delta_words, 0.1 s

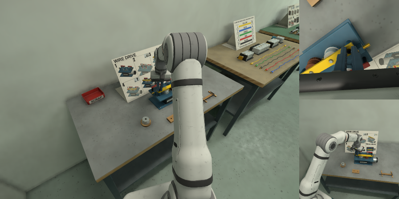R 62 558 686, 0 100 0, -100 0 -10, 9. Base. Camera 696, 0 69 73, 100 0 0

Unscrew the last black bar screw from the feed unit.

R up 1 away 2 tipaway 1 ccw 31 close 9
